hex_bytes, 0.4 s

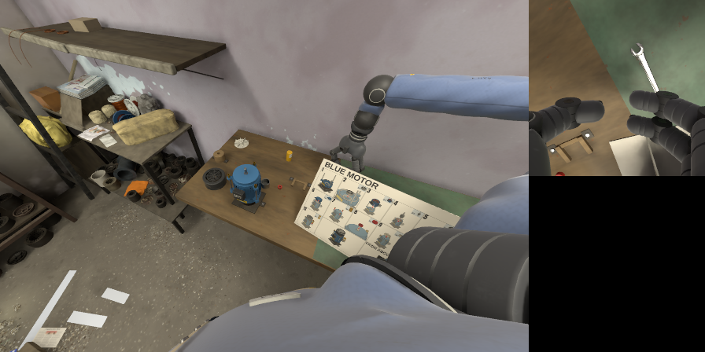R 355 612 571, -1 100 1, 56 1 -83, 25, tips 0 -25 158, 15 22 160, -15 23 160. Base. Head -20 49. Camera 712, 0 76 65, 100 0 0

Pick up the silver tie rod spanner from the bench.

8FFA91934805805287D3D8008008008008077F38008097F2800800800800800
